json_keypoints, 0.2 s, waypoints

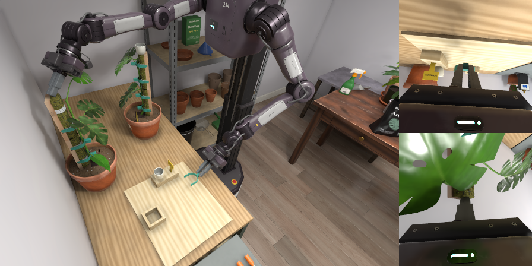R 819 63 1263, 62 49 -62, -63 78 0, 0. L 391 323 858, 76 3 -64, -4 100 -1, 11. Base. Camera 780 789 1665, -45 -58 -68, -83 55 8
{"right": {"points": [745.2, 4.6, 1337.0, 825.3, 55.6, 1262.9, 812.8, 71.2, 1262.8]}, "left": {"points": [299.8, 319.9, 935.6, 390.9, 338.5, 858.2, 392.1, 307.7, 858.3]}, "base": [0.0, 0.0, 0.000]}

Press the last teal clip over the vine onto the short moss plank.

{"right": {"points": [747.6, 4.5, 1322.8, 826.5, 53.5, 1246.1, 813.9, 69.4, 1246.0]}, "left": {"points": [324.6, 305.0, 976.4, 416.0, 314.2, 898.6, 416.1, 294.2, 898.9]}, "base": [-0.1, 0.0, 0.000]}
